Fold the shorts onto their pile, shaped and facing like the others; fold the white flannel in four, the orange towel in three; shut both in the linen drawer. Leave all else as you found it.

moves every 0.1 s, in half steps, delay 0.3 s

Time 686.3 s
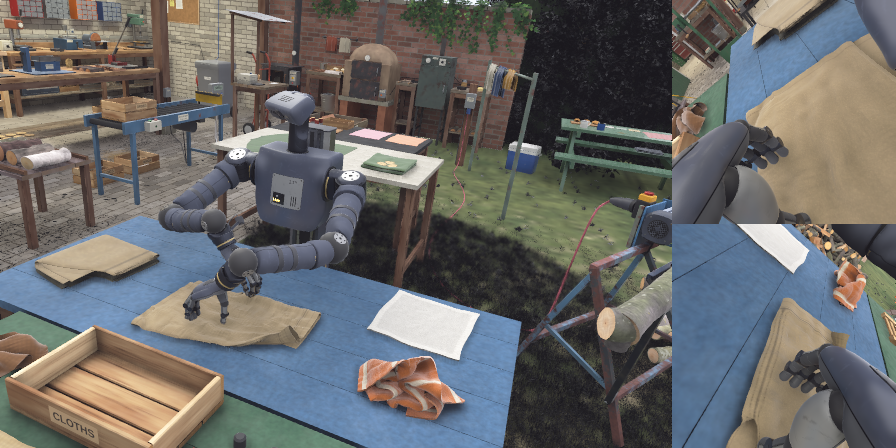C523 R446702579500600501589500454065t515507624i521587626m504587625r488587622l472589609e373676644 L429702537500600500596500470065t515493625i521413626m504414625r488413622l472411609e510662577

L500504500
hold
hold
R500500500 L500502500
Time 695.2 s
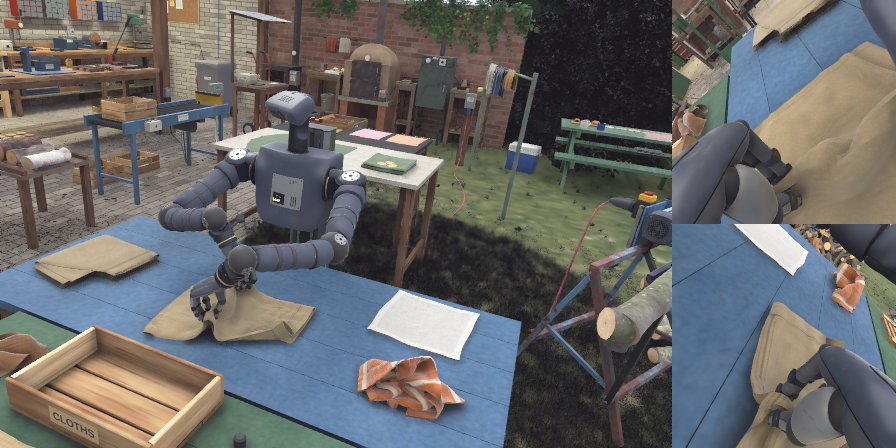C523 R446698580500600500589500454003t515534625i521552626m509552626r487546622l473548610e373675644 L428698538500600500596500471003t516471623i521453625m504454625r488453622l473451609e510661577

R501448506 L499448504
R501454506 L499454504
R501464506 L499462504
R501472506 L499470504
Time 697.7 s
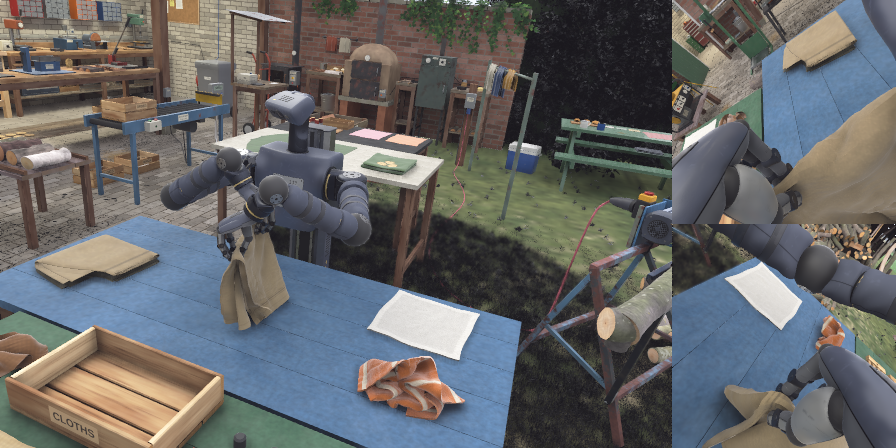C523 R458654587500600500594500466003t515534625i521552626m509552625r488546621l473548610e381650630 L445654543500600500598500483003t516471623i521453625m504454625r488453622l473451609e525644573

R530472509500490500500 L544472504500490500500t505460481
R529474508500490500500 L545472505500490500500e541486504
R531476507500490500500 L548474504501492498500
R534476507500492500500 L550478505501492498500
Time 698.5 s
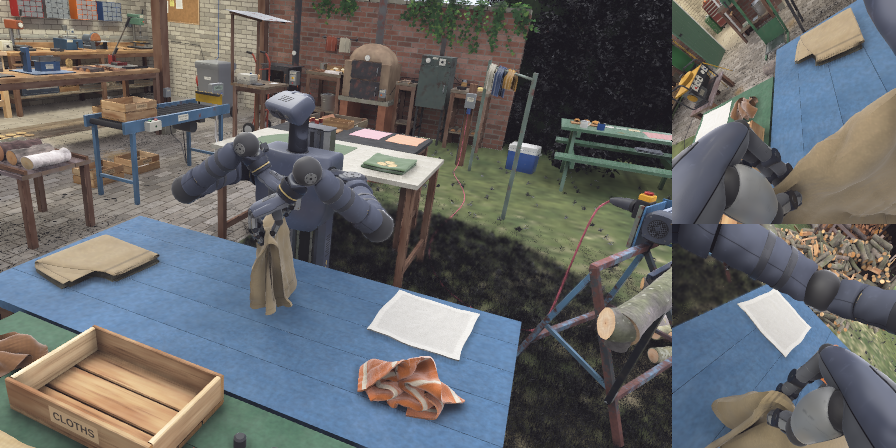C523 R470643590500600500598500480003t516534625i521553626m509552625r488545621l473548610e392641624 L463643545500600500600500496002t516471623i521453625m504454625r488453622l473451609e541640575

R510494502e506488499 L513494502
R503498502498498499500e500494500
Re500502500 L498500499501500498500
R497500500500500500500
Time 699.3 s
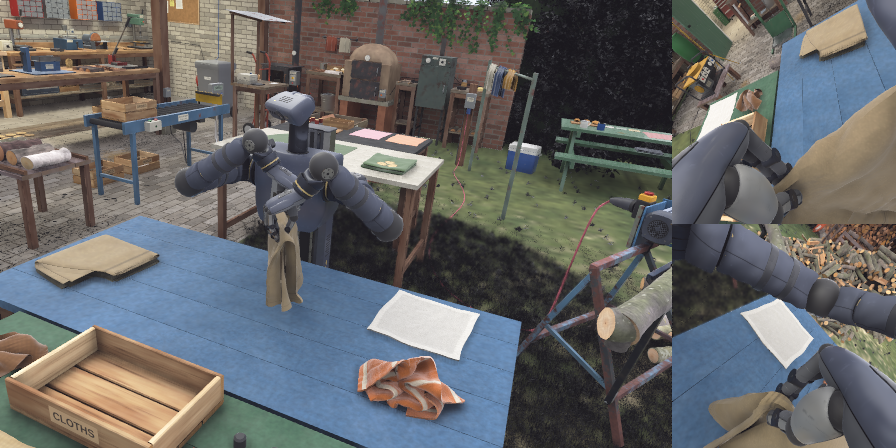C523 R476639591500600500599500485003t516534625i521553626m509552625r488545621l473548610e395635624 L473640545500600501600500502002t516470623i521452625m504453625r488453622l473451609e547640577

L499498502 B500500484
B500500476
B500500470
B500500463
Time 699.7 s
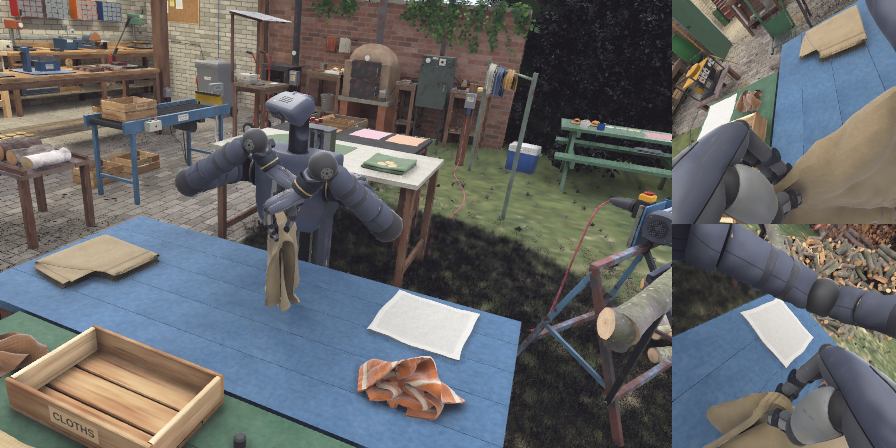C523 R476639591500600500599500485003t516534625i521553626m509552625r488545621l473548610e394635624 L472639545500600500600500501002t516470623i521452625m504453625r488453622l473451609e546640576

L497498500 B500500458
R497498500 B500500452
B500500446
L498500503 B500500440
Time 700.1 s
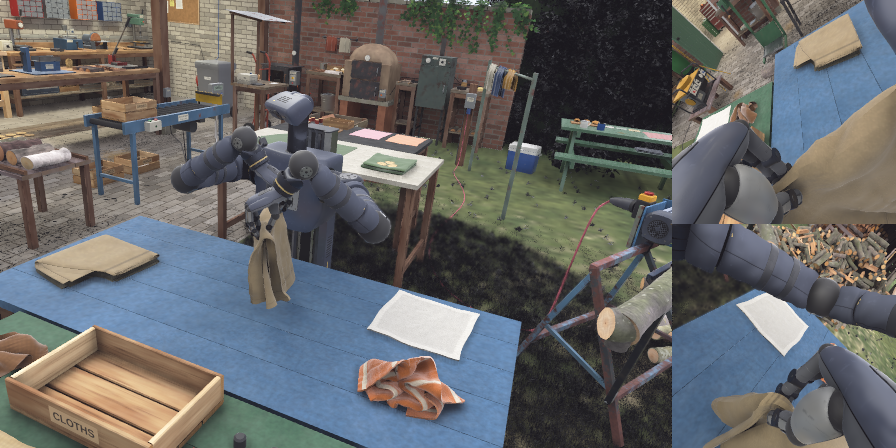C523 R466639592500600500597500476003t516534625i521553626m509552625r488545621l473548610e388635632 L458639547500600500600500492002t517470623i521452625m504453625r488453622l473451609e536640571

B500500436
B500500432
B500500428
B500500424
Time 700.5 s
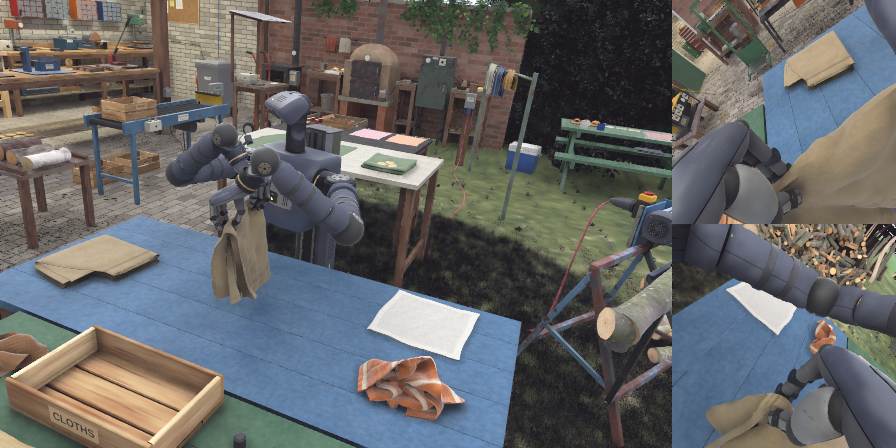C523 R452639595500600500593500463003t516534625i521553626m509552626r488545621l473548610e379635647 L438639551500600500598500479002t517470623i521452625m504453625r488453622l473451609e515640563

B500500421
B500500418
R500498503 B500500417
L500496503 B500500416
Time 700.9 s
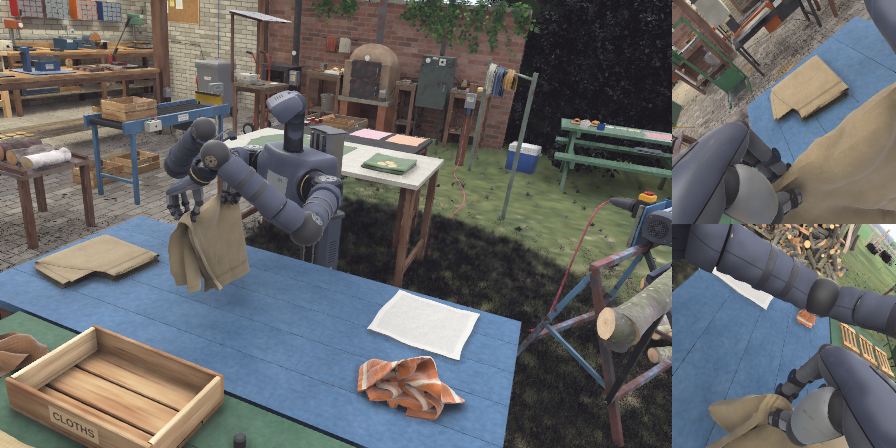C523 R429639604500600500582500442003t515534625i521552626m509553626r488545621l473548610e372635670 L405640565500600500590500456002t517470623i521452625m504453625r488453622l473451609e486640559

R500498503500502500500 B500500415
Rt507545475 B500500414
B500500414
B500500416
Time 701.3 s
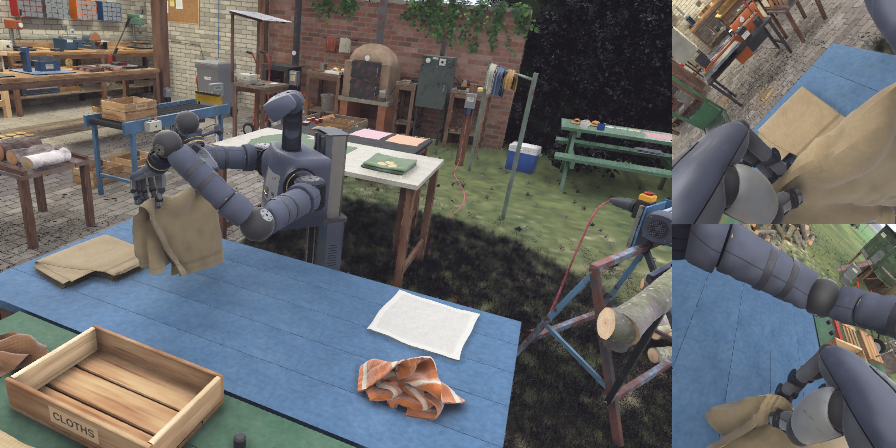C523 R408639620500600500565500424003t514535625i521552626m509553626r488546621l473548610e369635697 L375639587501600500576500436002t517470623i521452625m504454625r488453622l473451609e452640562

B500500418
B500500420
B500500422
B500500425
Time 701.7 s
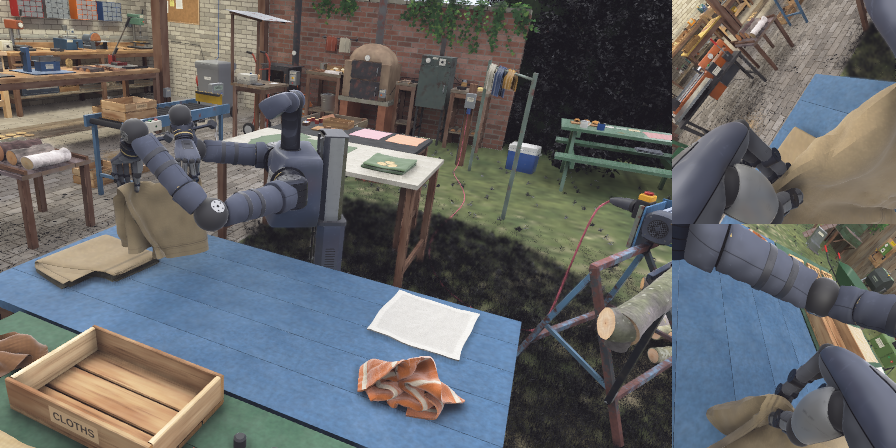C523 R392639640500600500543500410003t514535625i521552626m509553626r487546621l473548610e373635726 L351639618501600500557500418002t518470623i521452625m504454625r488453622l473451609e419640573

B500500429
B500500434
B500500439
L501500498 B500500443
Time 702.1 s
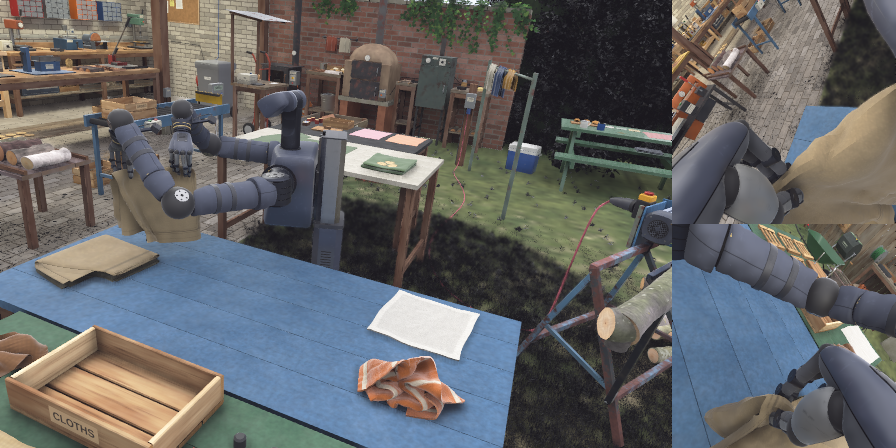C523 R381639663500600500520500402003t513535625i521552626m509553626r487546622l473548610e383635750 L337639650501600500537500407002t518469623i521452625m504454625r488453622l473451609e393640591

R501500498 B500500448
L501498498 B500500455
B500500461
R502498497 B500500467
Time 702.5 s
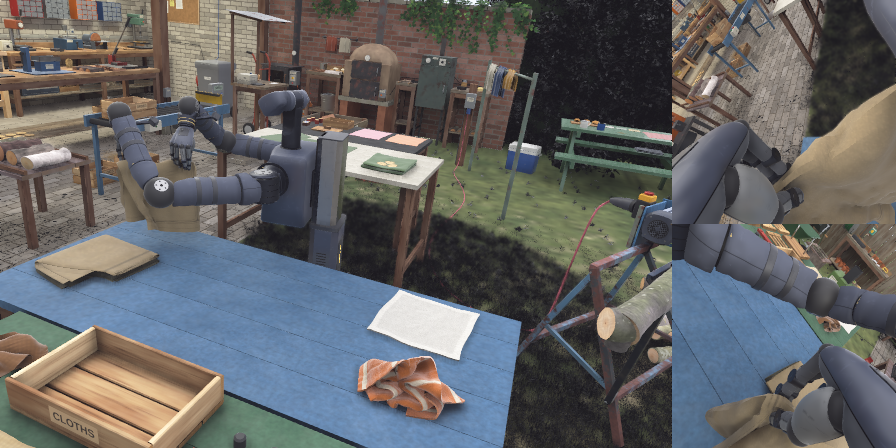C523 R377639682500600500502500400003t513535625i521552626m509553626r487547622l473548610e395635767 L331639677501600500519500402002t518469623i521452625m504454625r488453622l473451609e375640609

B500500474
L501498498 B500500481
B500500487
L501500496
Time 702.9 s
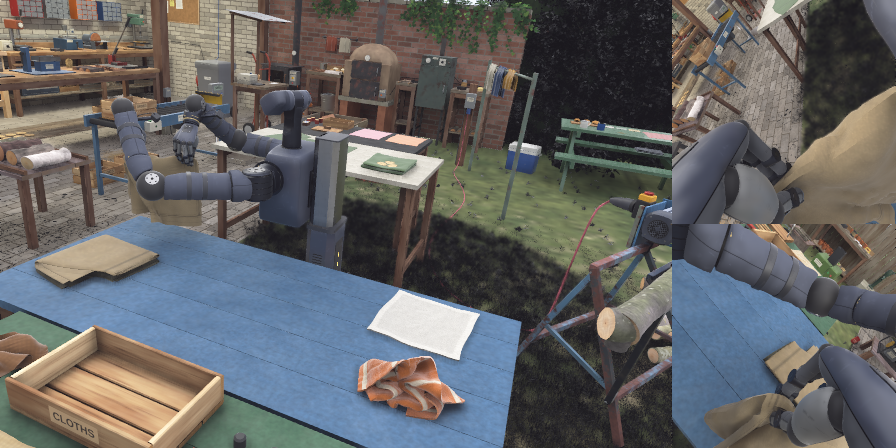C523 R376639693500600500490500400003t513535625i521552626m509553626r487547622l473548610e405635777 L330639694500600500508500400002t519469623i521452625m504454625r488453622l473451609e365640622

B504500499
B514500501
B526500501
B537500500
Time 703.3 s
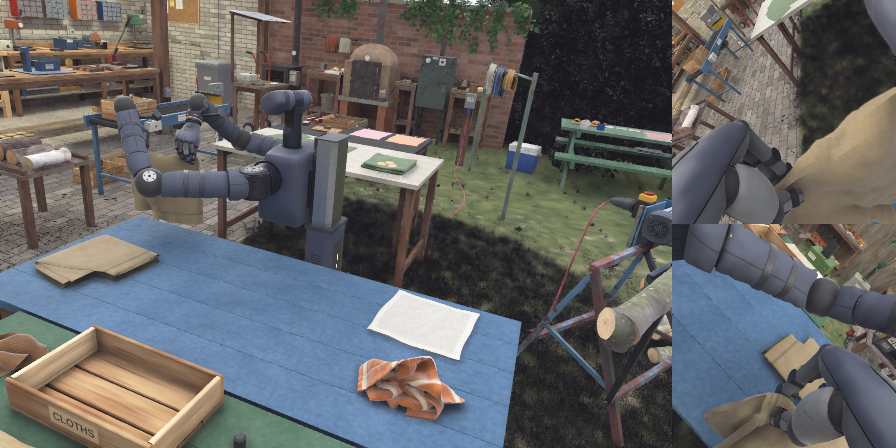C523 R376639698500600500485500401003t512535625i521552626m509553626r487547622l473548610e408635780 L330639702500600500502500400002t519469623i521452625m504454625r488453622l473451609e362640627

B546500500
B554500500
R500500500500498500500 B560500500
L499498502 B564500500
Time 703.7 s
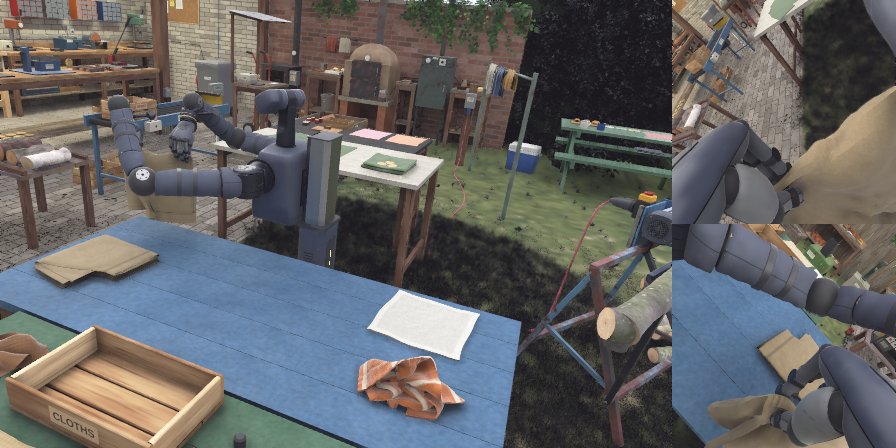C523 R368639702499600500485500401003t512535625i521552626m509553626r487547622l473548610e399635784 L322639705500600500502500400002t519469623i521452625m504454625r488453622l473451609e353640631

B566500500
B566500500
B564500500
B559500500
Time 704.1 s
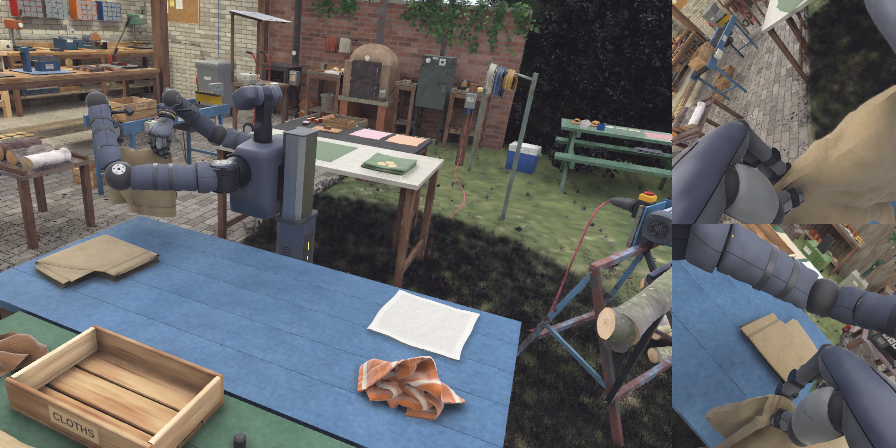C523 R345639712500600500486500401003t512535625i521552626m509553626r487547622l473548610e376635794 L298639715500600500502500400002t519469623i521452625m504454625r488453622l473451609e330640641

B553500500
B545500500
B536500500
B525500500
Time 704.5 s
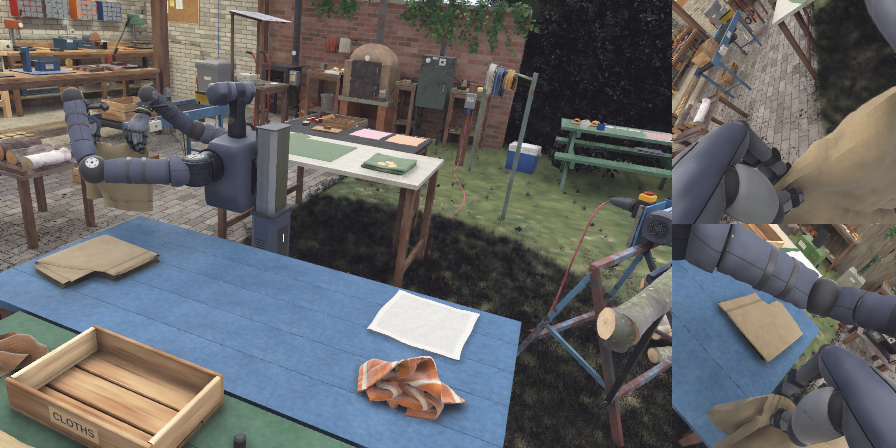C523 R319640723500600500486500401003t512535625i521552626m509553626r487547622l473548610e351635805 L272640727501600500502500400002t519469623i521452625m504454625r488453622l473451609e305640652

B513500500
R507496497 B504500502
B499500508
B499500516
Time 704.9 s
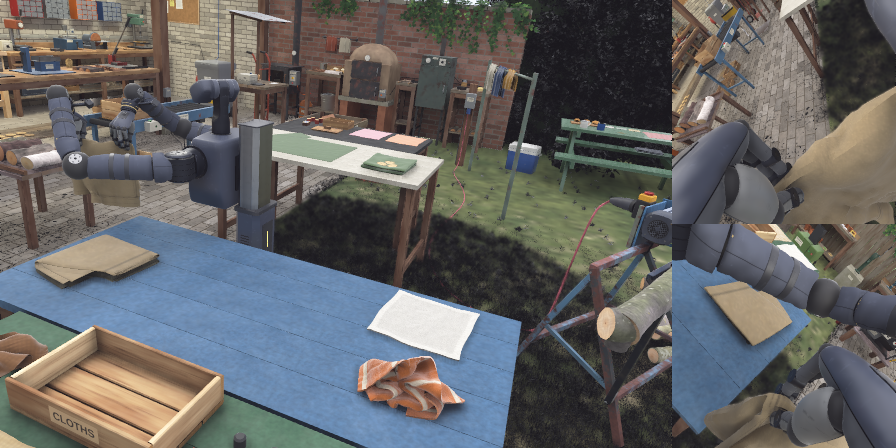C523 R303640730500600500486500401003t512535625i521552626m509553626r487547622l473548610e336635811 L257640733501600500502500400002t519469623i521452625m504454625r488453622l473451609e290640659

B500500525
R497500498 L498500496 B500500533
B500500541
L502498497 B500500548
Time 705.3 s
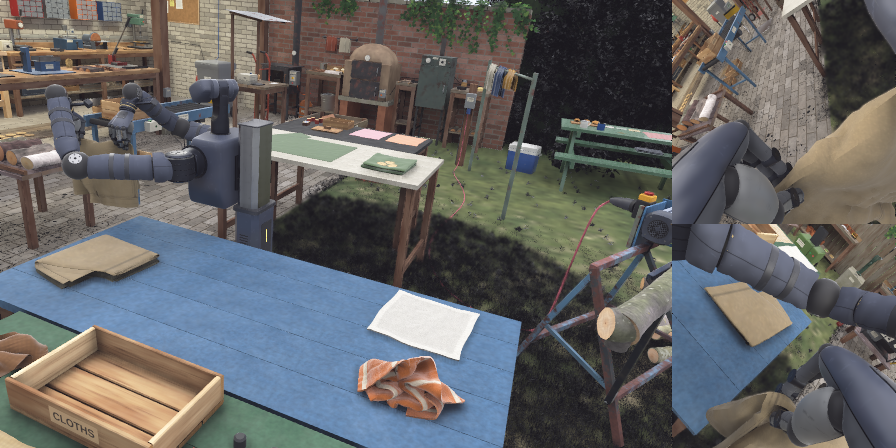C523 R304639728500600500488500401003t512535625i521552626m509553626r487547622l473548610e334635810 L258639730500600500505500400002t519469623i521452625m504454625r488453622l473451609e291640656

B500500555
L501500498500498500500 B500500561
R501500498 B500500566
L501498498 B500500571
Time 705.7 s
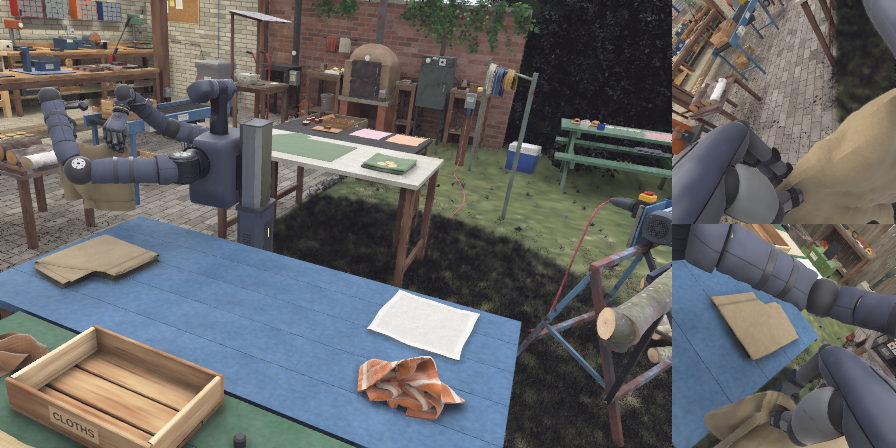C523 R304639716500600500500500400003t513535625i521552626m509553626r487547622l473548610e324635800 L258639712500600500516500401002t519469623i521452625m504454625r488453622l473451609e300640643

B500500575
R503498500 B500500579
B500500581
B500500583
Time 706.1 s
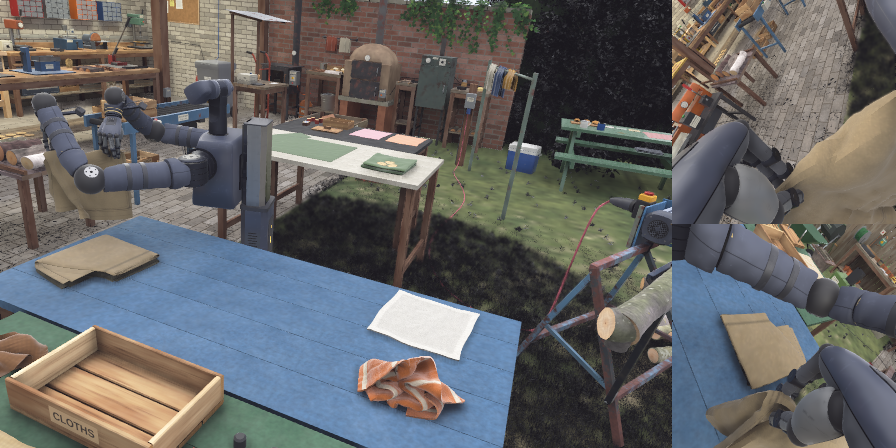C523 R308639695500600500519500402003t513535625i521552626m509553626r487547622l473548610e311635783 L263640683501600500536500407002t519469623i521452625m504454625r488453622l473451609e318640623

L503498500 B500500584
B500500584
B500500582
B500500580
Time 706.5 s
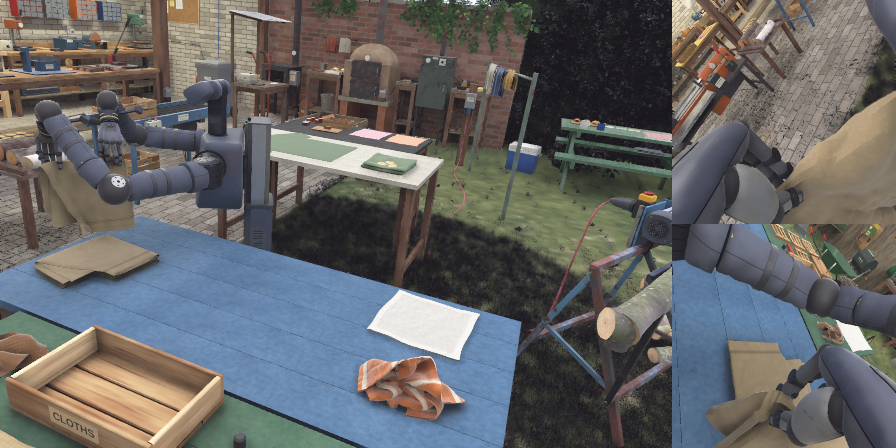C523 R319639672500600500542500409003t514535625i521552626m509553626r487547622l473548610e301635758 L278639650501600500557500418002t519469623i521452625m504454625r488453622l473451609e346640605

B500500577
B500500574
B500500570
B500500565
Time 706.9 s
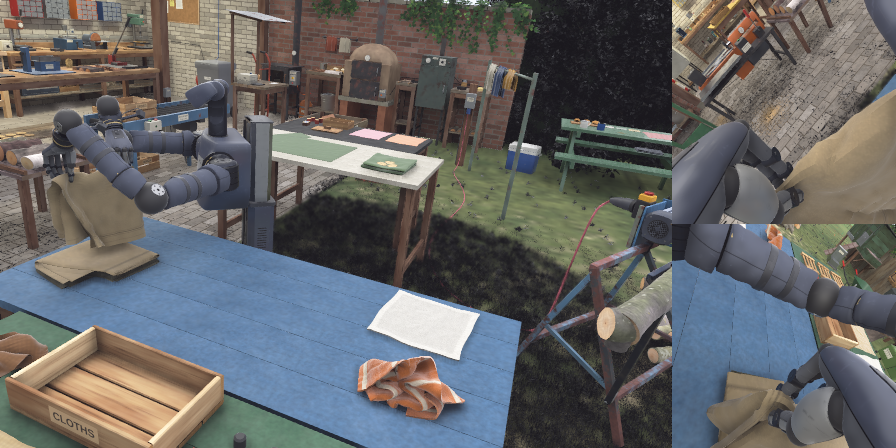C523 R332639655500600500561500421003t515535625i521552626m509553626r487546622l473548610e296635731 L298639624501600500574500432002t519469623i521451625m504454625r488453622l473451609e378640594

L499498502 B500500558
B500500551
R498498503 L498498503 B500500545
B500500538
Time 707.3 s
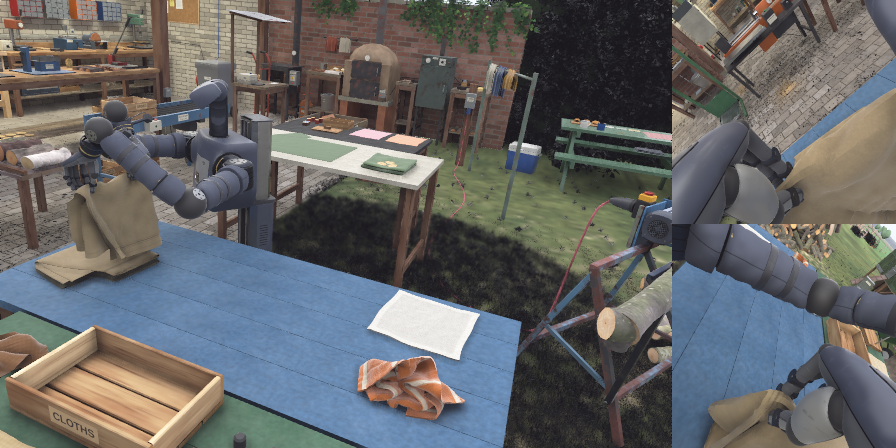C523 R350639640500600500577500436003t515535625i521552626m509553626r488546621l473548610e298635708 L323639602500600500587500450002t519469623i521451625m504454625r488453622l473451609e406640591

B500500529
L499498502 B500500521
L496498502 B500500513
R496500502
